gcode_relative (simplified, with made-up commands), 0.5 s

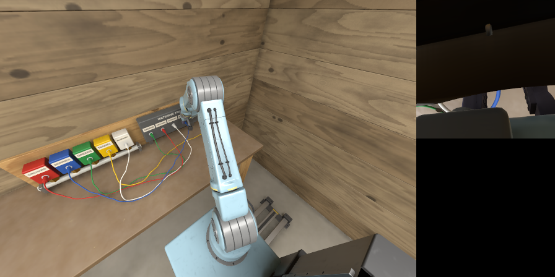R 685 -174 113, 44 -1 -90, -1 -100 0, 27. Base. Camera 6 135 664, 58 -43 -69, -60 -80 0

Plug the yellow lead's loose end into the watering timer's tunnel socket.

G91 G1 X-27.9 Y-33.4 Z23.7 A0.0 B-0.1 C-19.2 S27.4
